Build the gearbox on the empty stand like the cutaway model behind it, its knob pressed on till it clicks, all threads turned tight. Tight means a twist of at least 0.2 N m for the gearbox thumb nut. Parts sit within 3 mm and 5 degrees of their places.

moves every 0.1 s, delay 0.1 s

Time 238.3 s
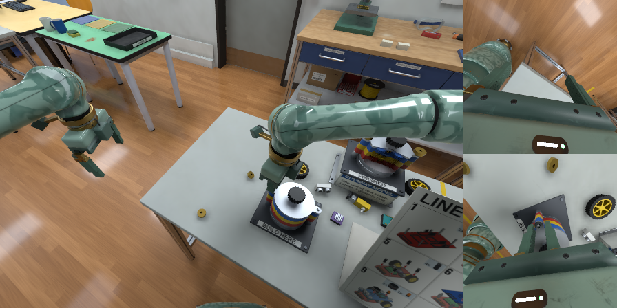C550 R531619325500600500568500573020e598545305 L416611341500600500506500600110e380558279 E500550

R500499499500559500500
R500499500500558500500
R500500500499558500500
R500500499499558499500
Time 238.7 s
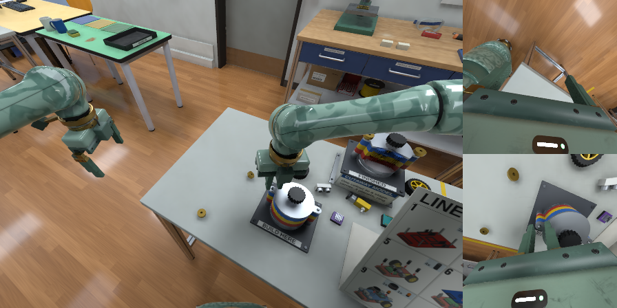C550 R531619325500600501600500496020e597540305 L416611341500600500506500600110e379558279 E500550

R500499499500558499500
R500499499500554500500
R501499499500534500500
R501500500500513500500
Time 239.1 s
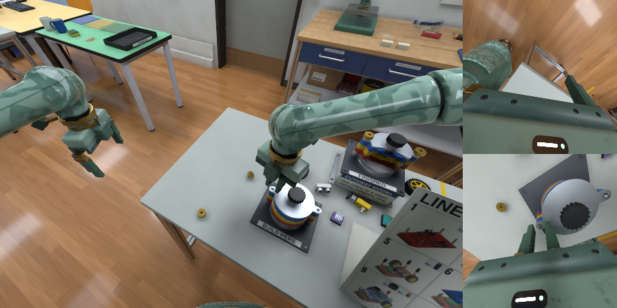C550 R531619325500600500567500426020e595535306 L416611341500600500506500600110e380558279 E500550

R500500500
hold
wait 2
R500500499500495500512
R500500499500475500500
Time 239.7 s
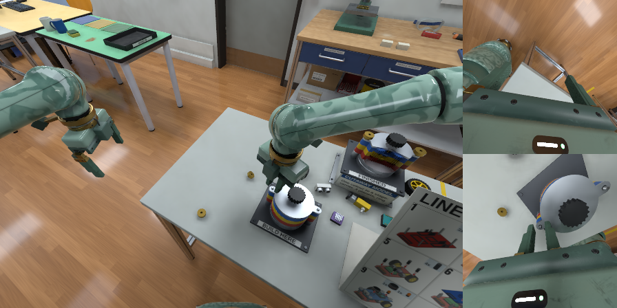C550 R531619325500600500563500422020e594534306 L416611341500600500506500600110e379558279 E500550

R500500499500454500500
R500499500500444501500
R500500500500442501500
R500500500501440501500
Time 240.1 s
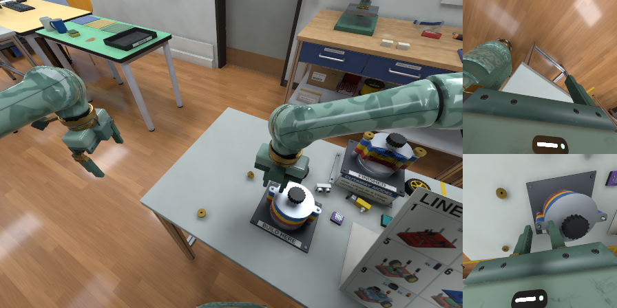C550 R531619325500600500595500467032e596538306 L416611341500600500506500600110e379558279 E500550

R500500499501440500500
R500499499500441500500
R500499500500441500500
R500500500500440500500
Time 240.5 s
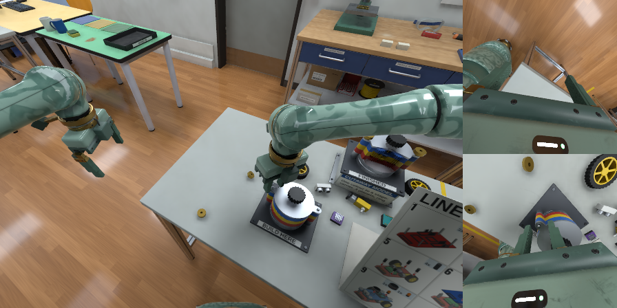C550 R531619325500600500586500551032e597543305 L416611341500600500506500600110e379558279 E500550

R500500500501440501500
R500500500501441501500
R500499499500440500500
R500499500500441500500
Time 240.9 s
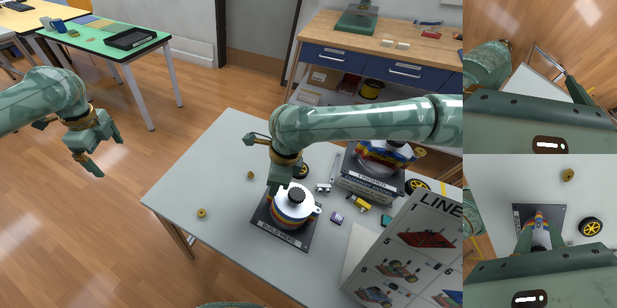C550 R531619325499600500515500599032e599547304 L416611341500600500506500600110e379558279 E500550

R500500500500441500500
R500500500501441501500
R500500499501440501500
R500499499501441500500
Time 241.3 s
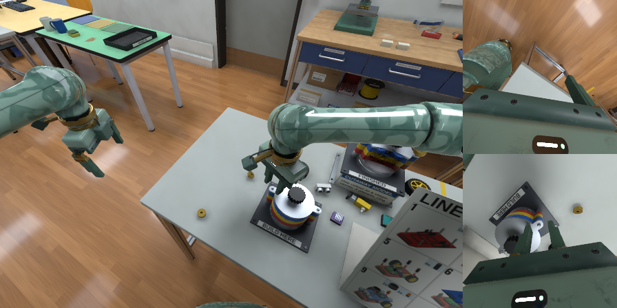C550 R531619325500600500434500575032e599552303 L416611341500600500506500600110e379558279 E500550

R500499500501444500500
R500500500500465500500
R501500500500492500468
R500500499500523500500
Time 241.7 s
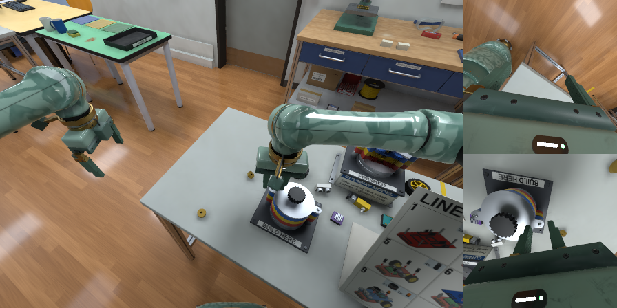C550 R531619325500600500401500512032e599555303 L416611341500600500506500600110e379558279 E500550

R500499499500547500500
R501500499500558500500
R500500500500560500500
R500500500499560500500
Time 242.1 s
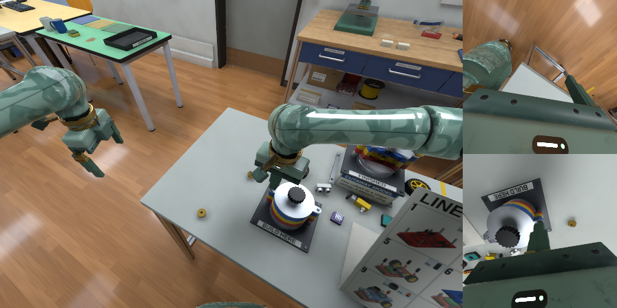C550 R531619325500600500421500562000e599552303 L416611341500600500506500600110e379558279 E500550

R500500500499560500500
R500500500500561499500
R500500499500561499500
R500500499500559500500
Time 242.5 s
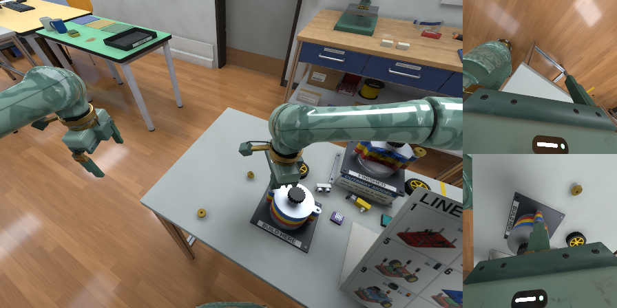C550 R531619325500600500499500600000e598548304 L416611341500600500506500600110e379558279 E500550

R500500499499560500500
R500500500499560500500
R500500500500558500500
R500500500500544500500
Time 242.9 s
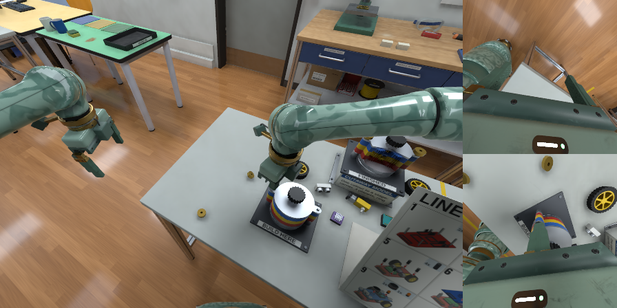C550 R531619325500600500568500573000e597543305 L416611341500600500506500600110e379558279 E500550

R500500499500531500500
R500500499500523500500
R500500499499520500500
R500500500499512500500
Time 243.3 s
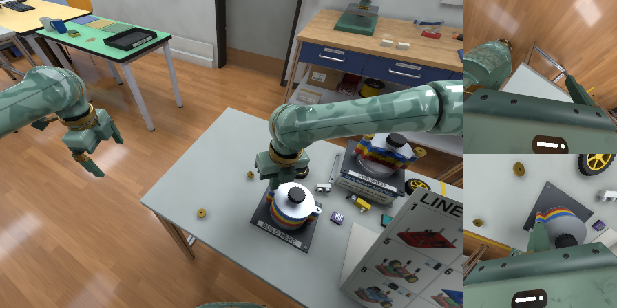C550 R531618325500600501598500518000e597540305 L416611341500600500506500600110e379558279 E500550

R500500500500504500500
hold
hold
R500501500500510500500
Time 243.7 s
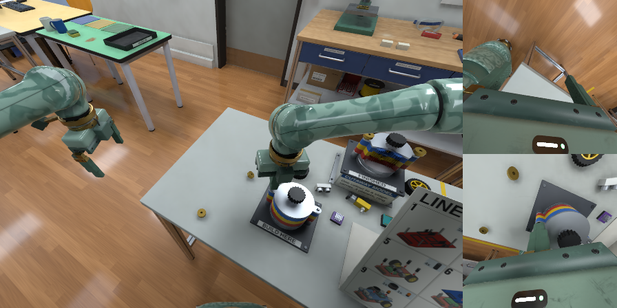C550 R531618325500600500600500507000e596539306 L416611341500600500506500600110e379558279 E500550

R500501500500520500500
R500501500500524500500
R500501500500523499500
R500501500500515499500
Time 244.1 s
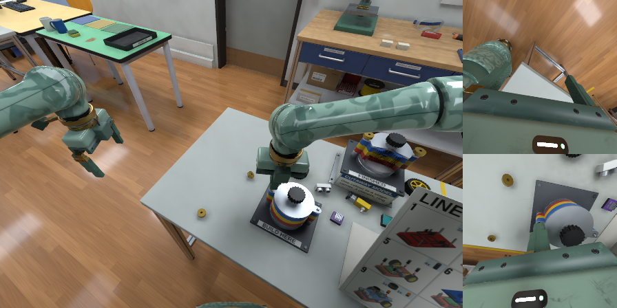C550 R531619325499600500599501484000e596538306 L416611341500600500506500600110e379558279 E500550

R500501500500506500500
hold
hold
R500501500500510500500
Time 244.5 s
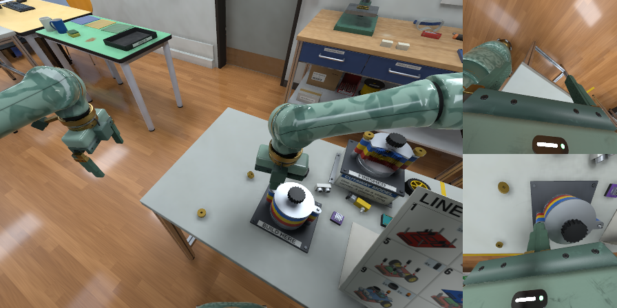C550 R531618325500600500596500471000e595537306 L416611341500600500506500600110e379558279 E500550

R500501500500520500500
R500501500500524500500
R500501500500523500500e500500500
R501501499500515500500
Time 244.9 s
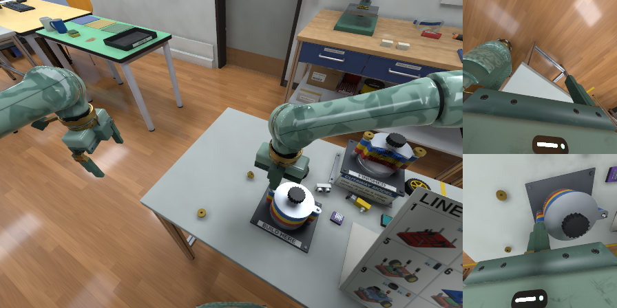C550 R531618325500600500586500450000e595536306 L416611341500600500506500600110e379558279 E500550

hold
hold
hold
R500501500500499500532
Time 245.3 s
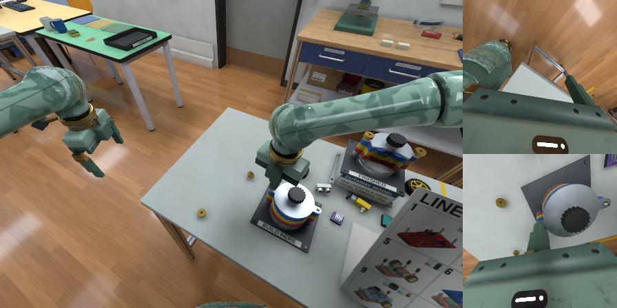C550 R531619325500600500579500438000e595536306 L416611341500600500506500600110e380558279 E500550

hold
hold
hold
R500499499500488500500
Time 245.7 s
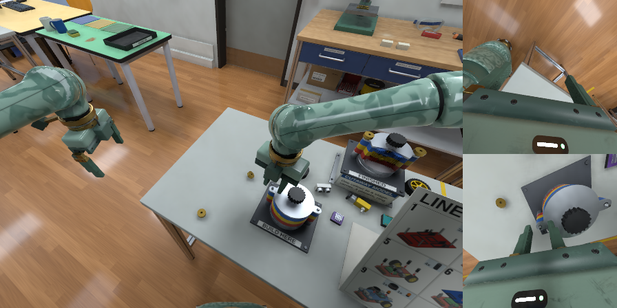C550 R531619325500600500579500439032e595536306 L416611341500600500506500600110e379558279 E500550

R500499499500468500500
R500500499500453500500
R501500500501447500500
R500499500501446501500
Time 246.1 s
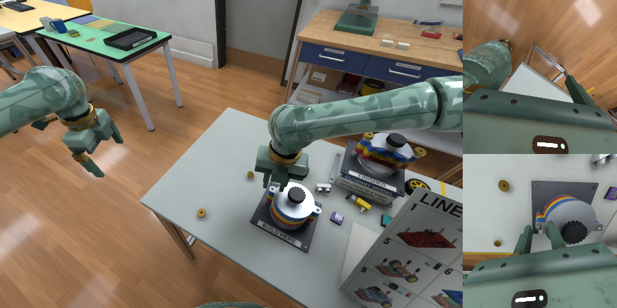C550 R531619325500600500599500484032e596539306 L416611341500600500506500600110e379558279 E500550

R500499500500447501500
R500500499500447500500
R500500500500446500500
R500500500500459500500
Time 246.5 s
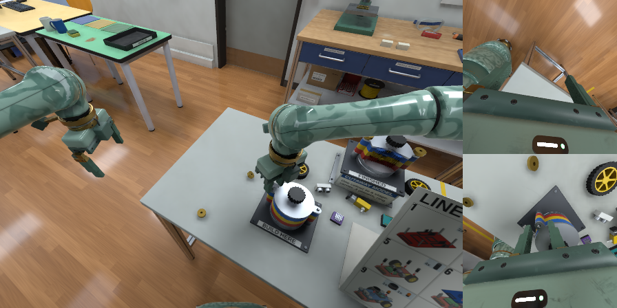C550 R531619325500600500581500559032e597543305 L416611341500600500506500600110e379558279 E500550

R500499500500480500500
R500500499500499500468
R500500499500511500500
R500499499500518500500
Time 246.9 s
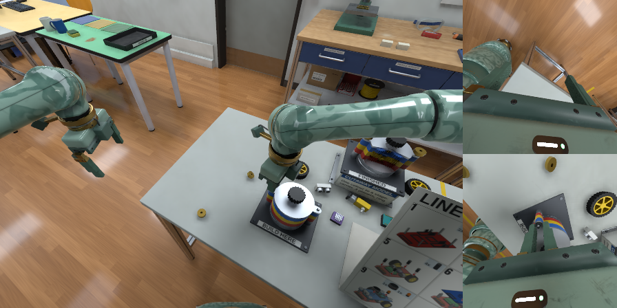C550 R530619324500600499565501576005e598545305 L416611341500600500506500600110e379558279 E500550

R502499502501520500500
R502499502501521500500
R502499502501521499500
R502499502500517499500
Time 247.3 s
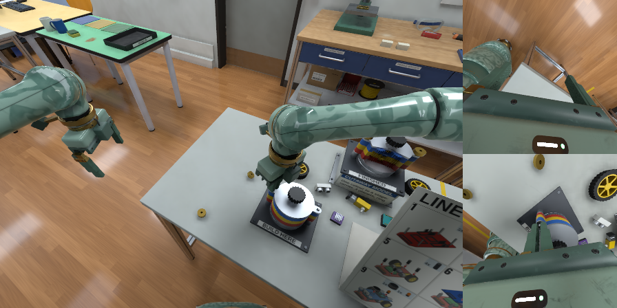C550 R530619324499600500583501556005e598544305 L416611341500600500506500600110e380558279 E500550

hold
hold
hold
R502499502501509500500
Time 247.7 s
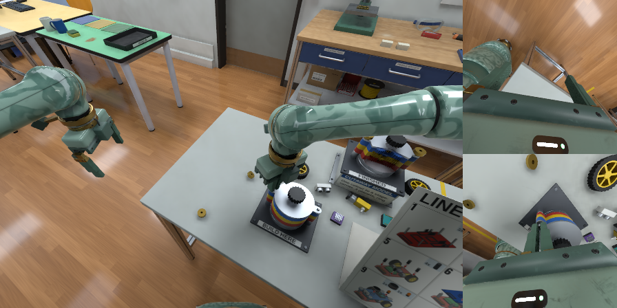C550 R530619324500600499588501547005e597543305 L416611341500600500506500600110e380558279 E500550

R502499502501517499500
R502499502501520499500
R502499503501519499500
R502499503501513500500
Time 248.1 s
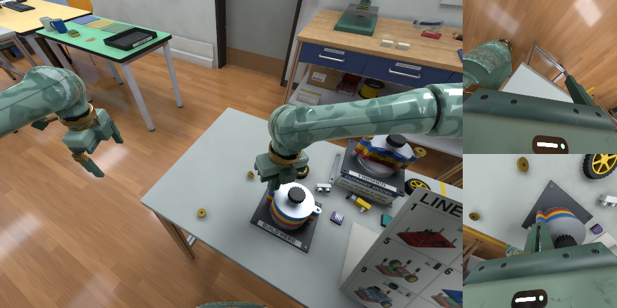C550 R530619324500600499596501527005e597542305 L416611341500600500506500600110e380558279 E500550

hold
hold
R502499502501508499500
R502499502501514499500
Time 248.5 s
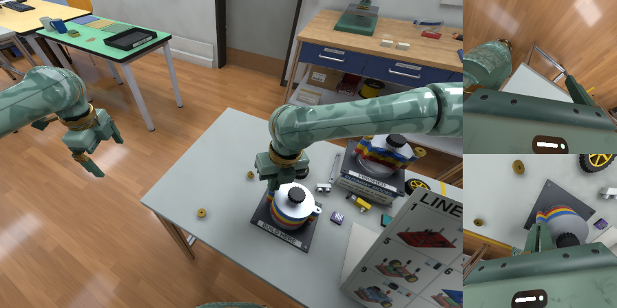C550 R530619324499600499598501520005e597541305 L416611341500600500506500600110e380558279 E500550

R502499503501517499500
R502499502501516499500
R502499502501511499500
hold
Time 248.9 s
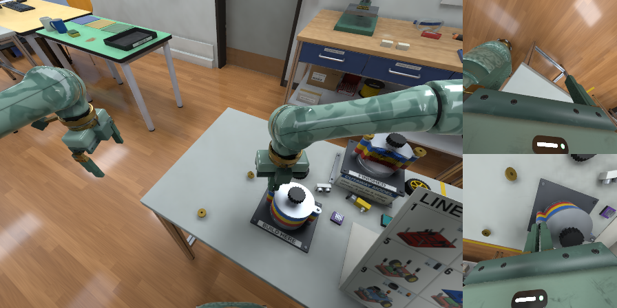C550 R530619324500600500600500499005e597540306 L416611341500600500506500600110e380558279 E500550

R502499502500502500500
hold
hold
R502499502501511499500
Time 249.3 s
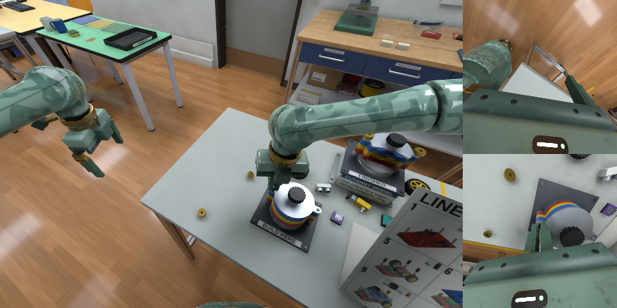C550 R530619324499600499600501497005e596540306 L416611341500600500506500600110e380558279 E500550

R502499502501521499500
R502499502501526499500
R502500502500524500500
R502500502500516500500
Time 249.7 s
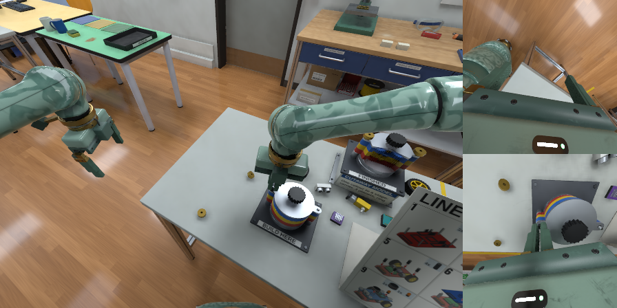C550 R530619324500600500596500470005e596538306 L416611341500600500506500600110e380558279 E500550

hold
R502500501501503499500
hold
hold
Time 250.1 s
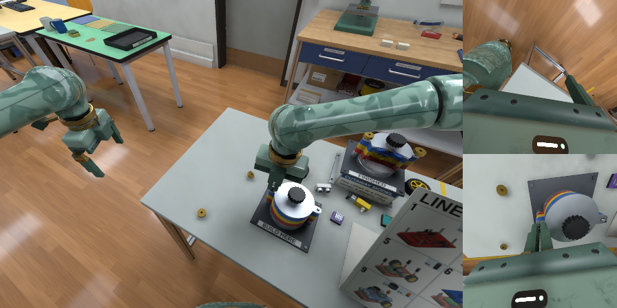C550 R530619324499600500592500461005e596538306 L416611341500600500506500600110e380558279 E500550

R502500501501509499500
R502500501500517499500
R502500501500521500500
R502500501500520500500
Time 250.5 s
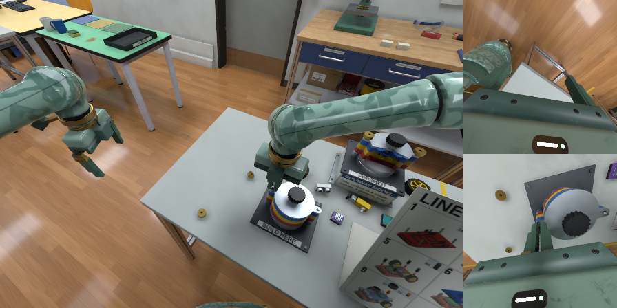C550 R530619324500600499586500448005e595537306 L416611341500600500506500600110e380558279 E500550

R502500501501513499500
hold
hold
hold
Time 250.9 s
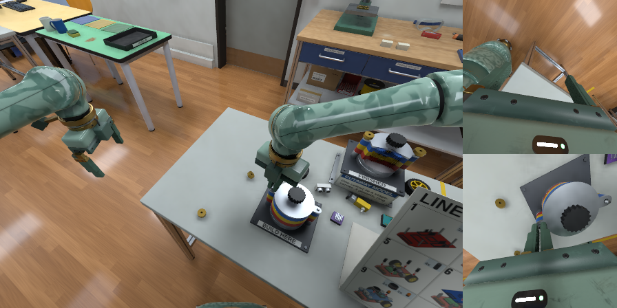C550 R530619325500600500577500436005e595536306 L416611341500600500506500600110e380558279 E500550

R501500501500501500527
hold
hold
hold
R500499499500488500500
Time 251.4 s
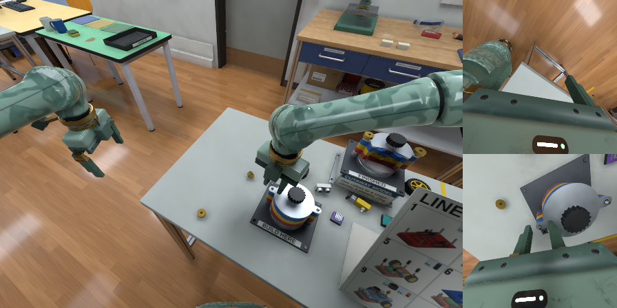C550 R530619325499600500577500436032e595536306 L416611341500600500506500600110e379558279 E500550

R500499499500467500500
R500500500501453500500
R500500500501447500500
R500499499500447500500
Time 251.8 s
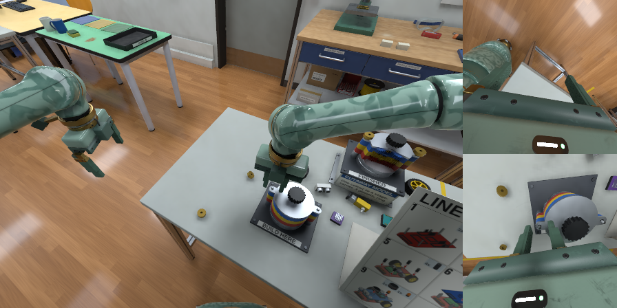C550 R530619325500600500596500472032e596538306 L416611341500600500506500600110e379558279 E500550

R500499499500447501500
R500500500500447501500
R500500500500447500500
R500500500500458500500
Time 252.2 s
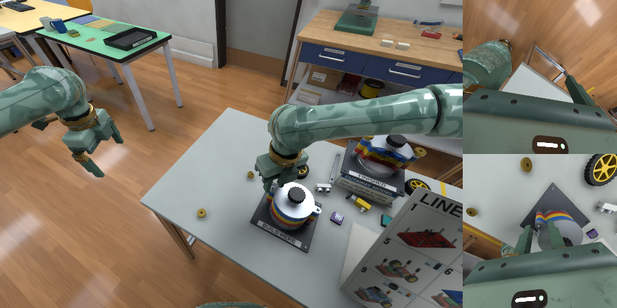C550 R530619325499600500588500547032e597542305 L416611341500600500506500600110e379558279 E500550

R500499500500479500500
R501500499500500500468
R500500499500517500500
R500500499500526500500
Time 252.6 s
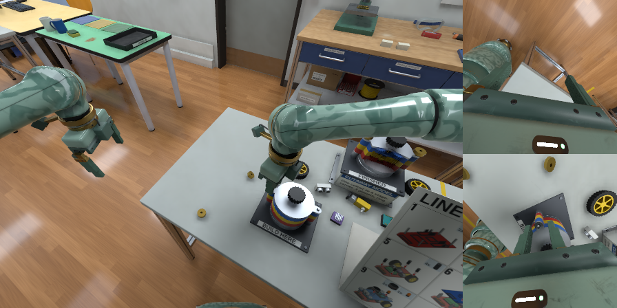C550 R531619325500600500566500575030e598544305 L416611341500600500506500600110e379558279 E500550

R502499502501529499500
R502499502501522499500
R501499502501512500500
hold
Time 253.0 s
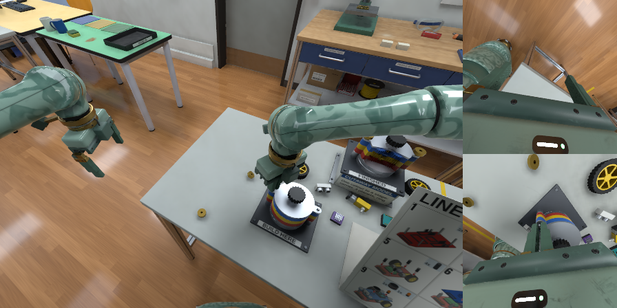C550 R530619324500600500588500548005e597542305 L416611341500600500506500600110e380558279 E500550

hold
R502499502500509499500
R502499502500518499500
R502499502501521499500
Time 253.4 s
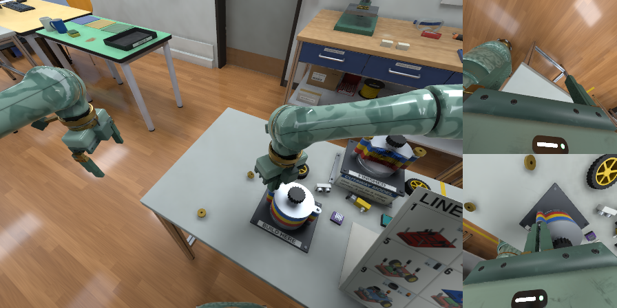C550 R530619324500600499591501541005e597542305 L416611341500600500506500600110e380558279 E500550

R501499503501520500500
R502499503501513500500
hold
R502499502501502499500
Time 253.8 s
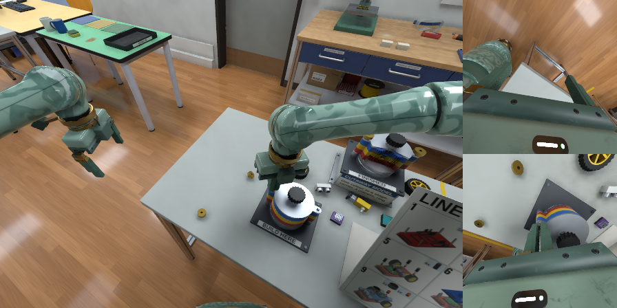C550 R530619324499600499598501517005e597541306 L416611341500600500506500600110e379558279 E500550

hold
hold
R500500500500500500500
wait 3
R502500501501520499515
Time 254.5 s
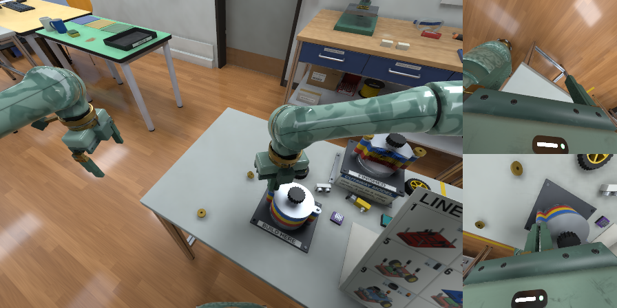C550 R530619324499600499599501516005e597541306 L416611341500600500506500600110e379558279 E500550

R502499502501540499500
R501499502500547500500
R500499500500547500500
R500500499500547499500
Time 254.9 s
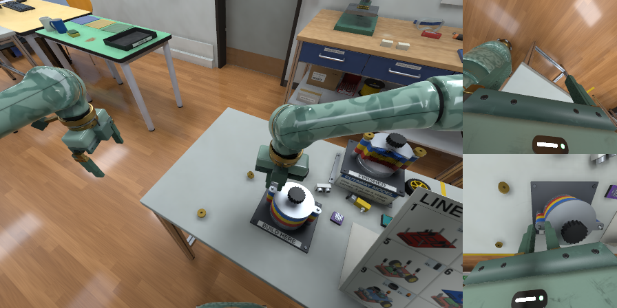C550 R531619325500600500596500472020e596538306 L416611341500600500506500600110e379558279 E500550

R500499499500544500500
R500499500500529500500
R500499500500507500512
R500500499500478500500
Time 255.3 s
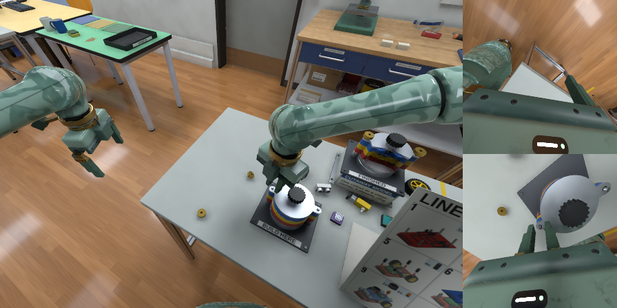C550 R531619325500600501563500423020e594534306 L416611341500600500506500600110e379558279 E500550

R500500499500454500500
R500500500500443501500
R500500500500441501500
R501499500500443500500
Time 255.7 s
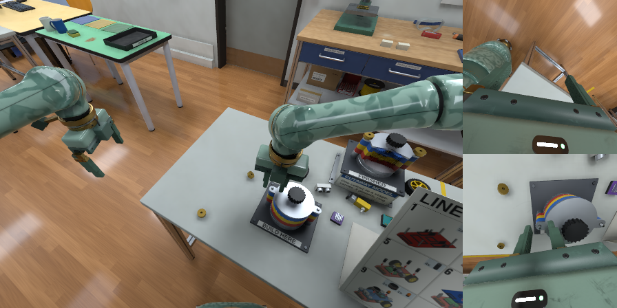C550 R531619325500600500597501478032e596538306 L416611341500600500506500600110e379558279 E500550

R500499499500442500500
R500500500500441500500
R500500499500441501500
R500499500501442501500
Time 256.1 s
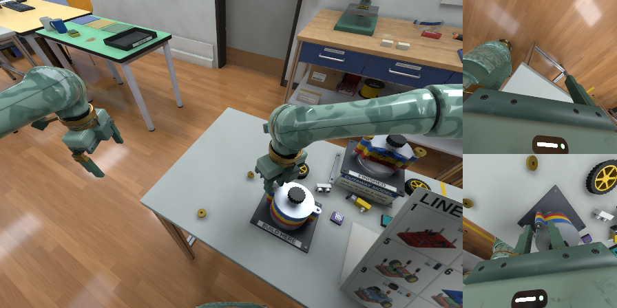C550 R531619325500600500581500559032e597542305 L416611341500600500506500600110e379558279 E500550

R500500500501442501500
R500500499500442500500
R500500500501441500500
R500499500501442500500
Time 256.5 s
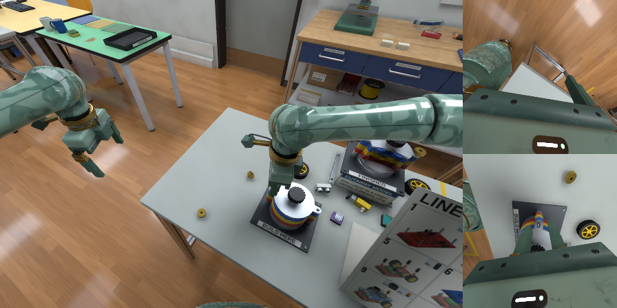C550 R531619325500600500509500600032e598547304 L416611341500600500506500600110e379558279 E500550

R500499499500441500500
R500500499500442500500
R500500500500442501500
R500500500501442501500
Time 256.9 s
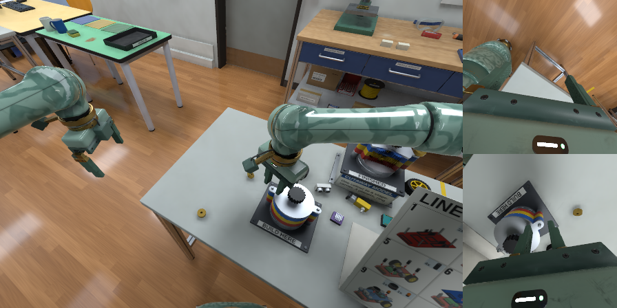C550 R531619325500600500430500572032e599551304 L416611341500600500506500600110e379558279 E500550

R500500500501442501500
R500499500501443500500
R500499500500442500500
R500500499500442500500
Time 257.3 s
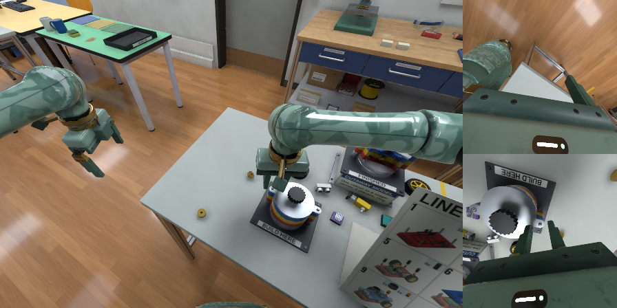C550 R531619325500600500400500505032e599555303 L416611341500600500506500600110e379558279 E500550

R500500499500446500500
R500500499500465500500
R500499500
hold
